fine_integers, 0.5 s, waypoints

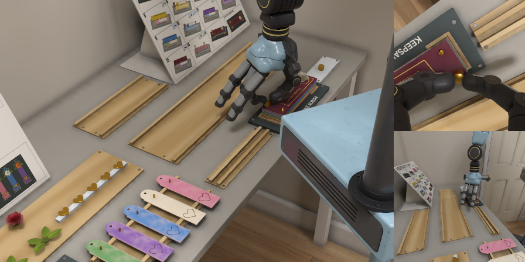R 472 75 51, 0 4 -100, 3 100 4, 8, tips 0 -18 158, 30 110 168, 0 13 160, -30 112 167. Camera -551 719 853, 73 -33 -60, -41 -91 -1
47215,7462,5067,487,31406,593,778,0,-1761,15799,3034,11005,16831,0,1347,16028,-3034,11208,16697

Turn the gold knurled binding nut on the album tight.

47397,7411,4944,17036,26205,436,0,0,-1021,15447,3034,9908,17413,0,44,15330,-3034,9755,17477
